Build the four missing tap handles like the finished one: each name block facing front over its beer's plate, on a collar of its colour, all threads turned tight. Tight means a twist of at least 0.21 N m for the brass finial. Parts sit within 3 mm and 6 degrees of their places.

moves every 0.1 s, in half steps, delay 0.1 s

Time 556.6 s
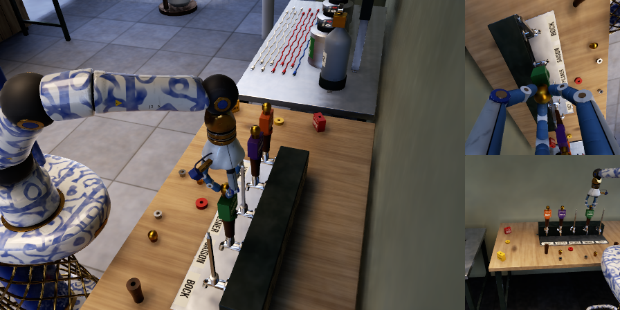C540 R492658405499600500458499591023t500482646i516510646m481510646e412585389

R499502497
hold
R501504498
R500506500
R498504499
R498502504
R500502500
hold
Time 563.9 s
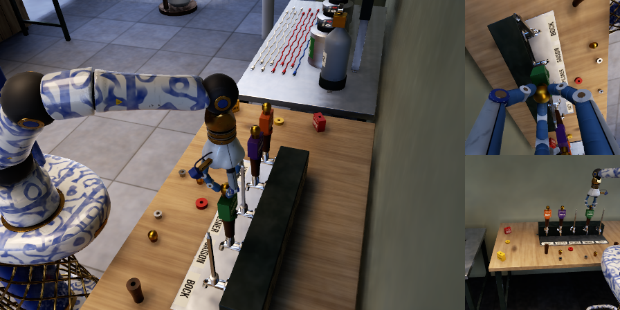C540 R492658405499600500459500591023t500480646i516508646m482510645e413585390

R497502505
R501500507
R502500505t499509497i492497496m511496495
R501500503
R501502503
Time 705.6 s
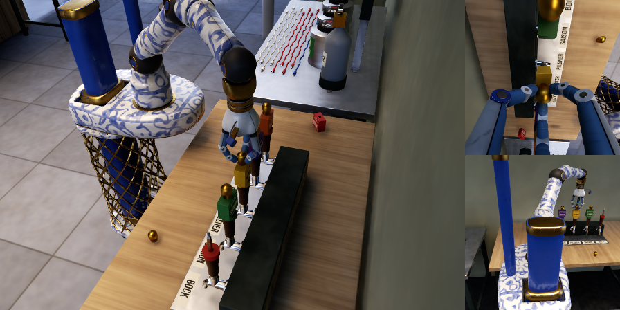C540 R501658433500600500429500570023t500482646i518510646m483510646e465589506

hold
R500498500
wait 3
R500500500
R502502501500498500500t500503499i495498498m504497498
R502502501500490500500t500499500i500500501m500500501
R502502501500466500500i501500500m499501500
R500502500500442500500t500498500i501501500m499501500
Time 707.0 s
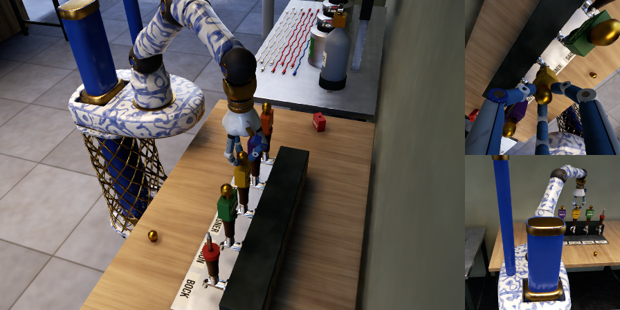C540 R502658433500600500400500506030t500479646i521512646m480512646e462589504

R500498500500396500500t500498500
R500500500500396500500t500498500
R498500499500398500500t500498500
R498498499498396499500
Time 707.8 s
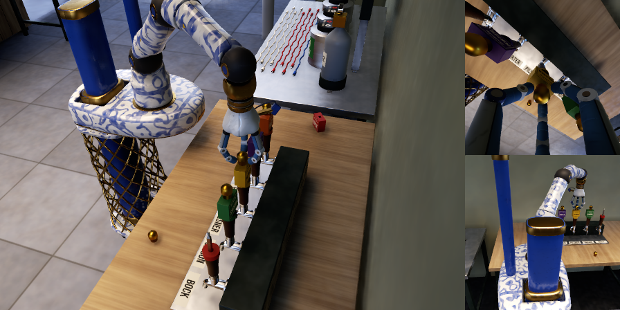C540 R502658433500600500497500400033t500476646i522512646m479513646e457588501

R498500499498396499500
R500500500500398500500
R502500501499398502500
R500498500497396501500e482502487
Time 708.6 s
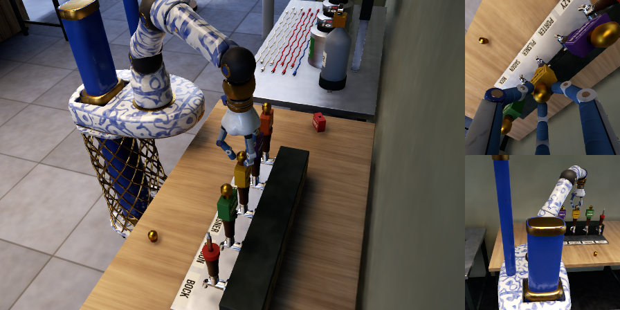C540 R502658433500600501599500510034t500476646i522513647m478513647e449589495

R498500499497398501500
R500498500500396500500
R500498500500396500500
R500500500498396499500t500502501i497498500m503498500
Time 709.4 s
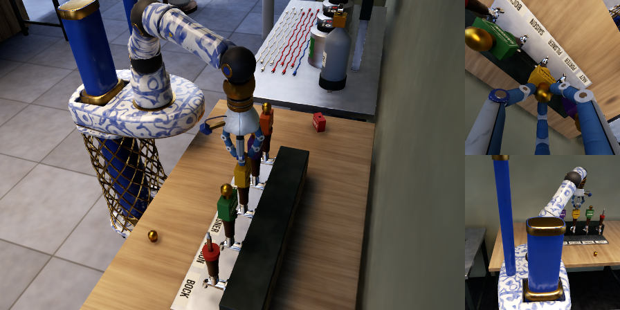C540 R502658433500600500497500600026t500479647i518512648m482510647e445590492

R498500499500412500500t500502499i497497498m503499499
R500500500498436499500t500504497i493494496m507497496
R499498502500490500500t500507496i488492494m512495494e494502495
R500500500500546500500
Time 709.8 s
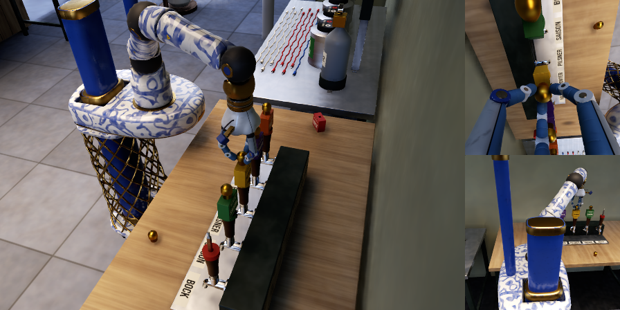C540 R502658433500600500447500585024t500481646i518510647m483509647e442592489

R500498500500582500500t500507498i490495496m510496496
R500498500500598500500
R500498500503604499500t500508497i488495495m511494495
R500498500503606499500i486494494m512493494
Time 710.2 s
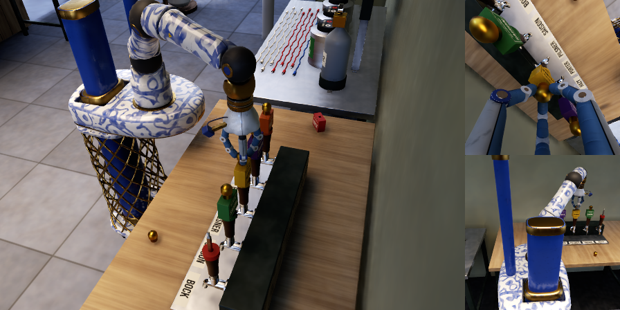C540 R502658433500600500515500599023t500481647i518510647m484510647e445590491

R500498500502606501500t500509496
R500498500500606500500
R500498500500604500500
R502498501503604499500
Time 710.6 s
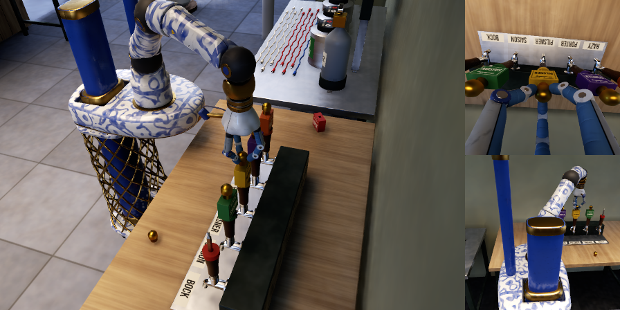C540 R501658433500600500576500565023t500482647i518510647m484509647e447589494

R502500501503606499500
R502498501500606500500
R502498501500606500500i485495494
R502500501503606499500
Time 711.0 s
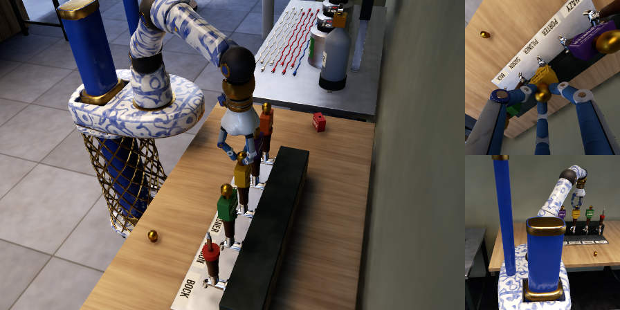C540 R501658433500600500599500489023t500481647i518510647m484509647e450588496

R502500501503604499500
R504500500500604500500
R504500500500606500500
R503500499501606498500e508500506
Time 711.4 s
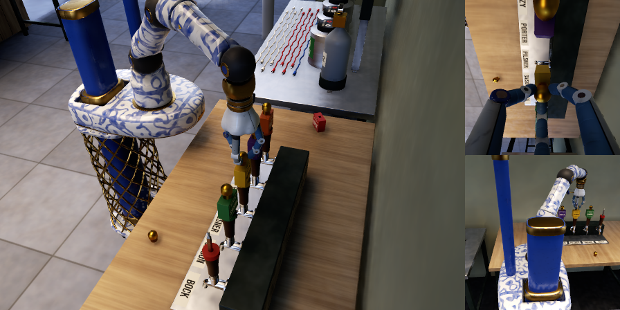C540 R501658433500600500561500420023t500481647i517510647m483508647e453588498

R503500499501604498500
R503500499500606500500
R503500499502606501500
R503500499501604498500
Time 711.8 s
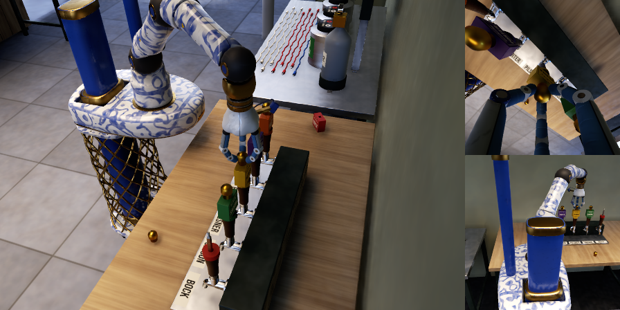C540 R501658433500600500484500401023t500481647i516510647m482508647e456588500

R503500499501606498500
R503500499500606500500i488495494m514496494
R503500499500604500500
R503500499501606498500
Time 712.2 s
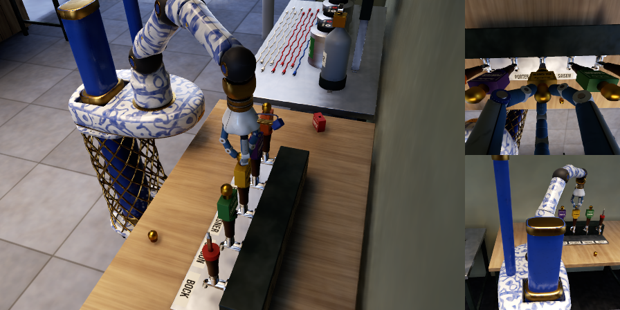C540 R501658433500600500417500444023t500482646i516511647m482509647e459588503

R501500498503606499500
R501500498502606501500
R501500498500604500500
R500500500500602500500t500506498i490495496m511496496
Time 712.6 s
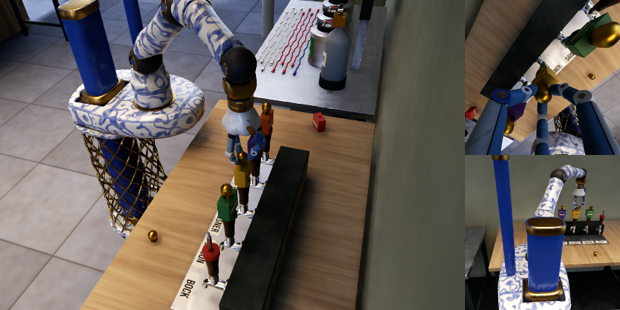C540 R501658433500600500402500522023t500482646i517512647m483510647e463589504

R500500500502590501500t500502500i496498499m503498499
R500500500502570501500t500499500i500501500m499500500
R500500500500540500500t500499500i500501500m498500500
Rt500498499i501501499m498501499
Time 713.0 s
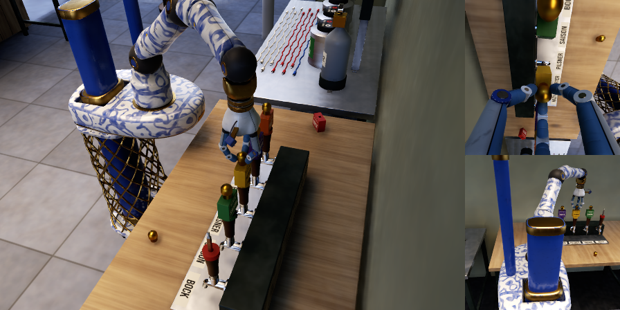C540 R501658433500600500432500574025t500481647i518512648m482511647e466590506

R500500500500502500500t500498499i501501499m498501499
Rt500495500i503502499m496502500
Ri503501499m497502500
hold
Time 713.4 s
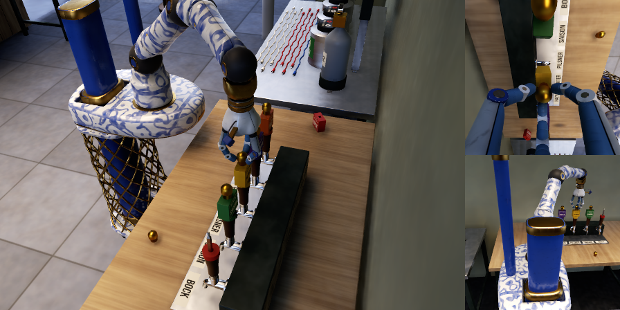C540 R502658433500600500434500575031t500477646i520514647m479512647e466590506

R499500502i501499500
R497500501500496500500t500499500
R497500501500470500500
R497500501500442500500
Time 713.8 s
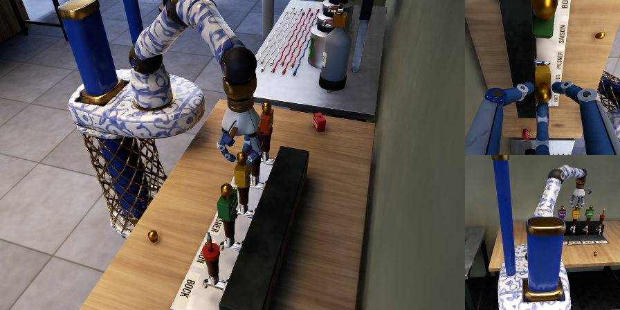C540 R501658433500600500431500572035t500475647i522513647m478513647e466590506

R500500500498418499500
R500500500498402499500m501500500
R500498500499398502500e479494488
R500498500499396502500
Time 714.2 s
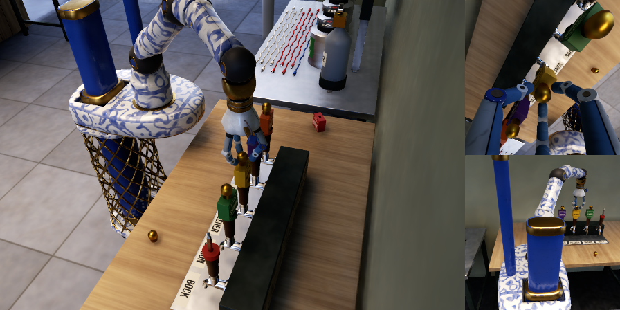C540 R501658433500600500401500515035t500475647i522513647m478513647e463589505

R498498499498396499500
R500500500498394499500
R500500500500394500500
R500500500500396500500
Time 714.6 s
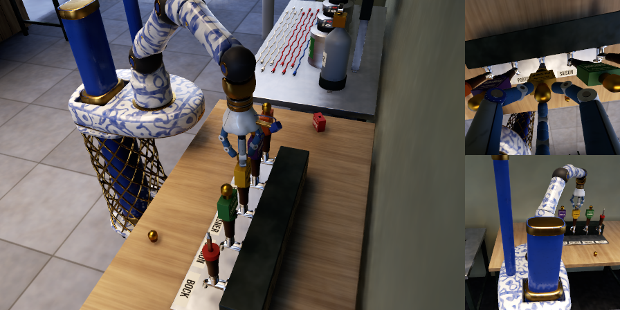C540 R501658433500600500421500439034t500475647i522513647m479513647e459587503

R500500500500396500500
R500498500498396499500
R500498500498396499500
R499498502499394502500
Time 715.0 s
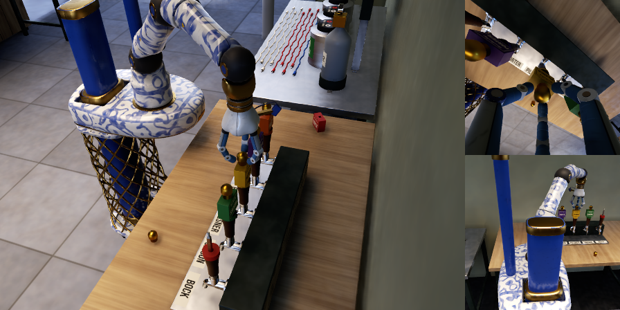C540 R501658433501600500500500400034t500475647i522513647m479513647e455587500

R498500499499396502500
R500500500500396500500
R500500500498396499500
R498500499498394499500
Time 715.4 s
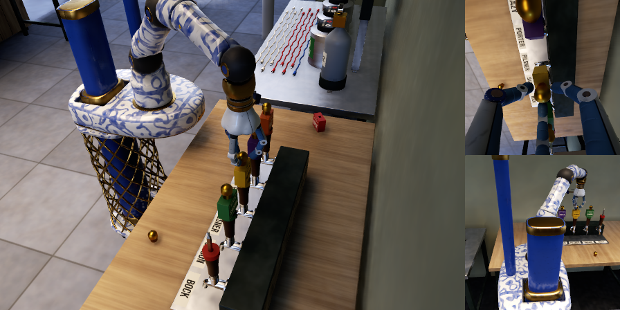C540 R501658433501600500572500431034t500475647i522513647m479513647e453587498

R500498500499394502500
R500498500499396502500
R500500500500396500500
R499500502500396500500
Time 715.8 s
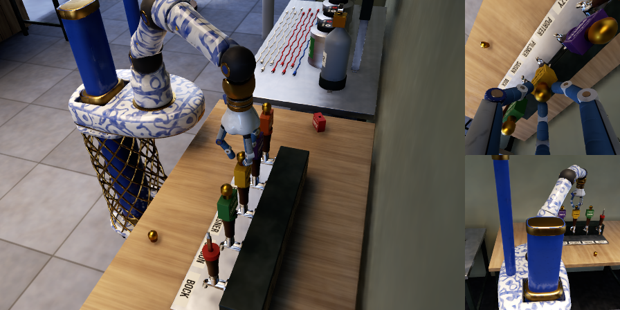C540 R501658433500600500600500494034t500475647i522513647m479513647e451588497

R500500500498396499500e482504487
R500500500498396499500
R498500499497394501500
R500500500497396501500t500503500i498498500m502498500
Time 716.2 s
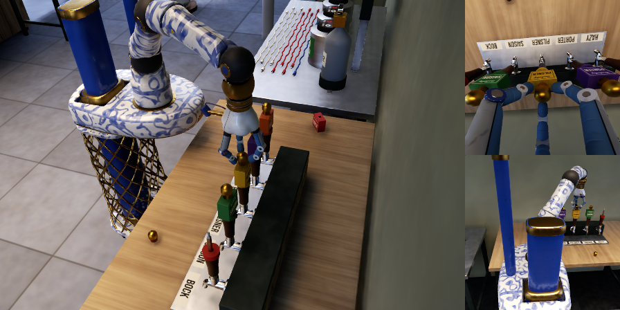C540 R501658433500600500573500568034t500475647i522513647m479513647e447589494

R500498500500396500500t500505500i496497500m504497500
R500498500500396500500t500505500i496497500
R500500500498396499500t500505500i495498500m504497500
R499500502498398499500t500505500i495498500m501500500
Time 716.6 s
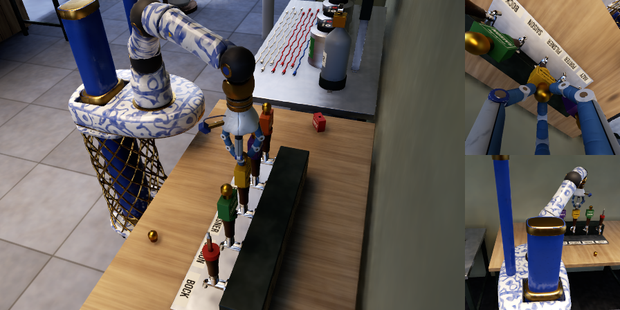C540 R501658433500600500501500600026t500479647i519511647m481510647e445590492

R499500502497412501500t500502499i498499499m502499499
R500500500499434502500t500505497i495496497m507498497
R500500500500488500500t500508496i492493495m512495494
R500500500501546498500t500507497i494494497m510496496
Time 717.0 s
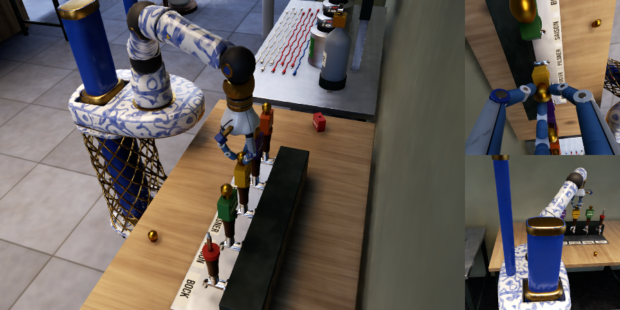C540 R501658433500600500448500585024t500480647i516511646m482510647e443591490

R499498502500582500500e505496504
R500498500502598501500
R500500500503604499500t500508497i491496496m508494496
R500500500500606500500t500508496i490495495m509492495
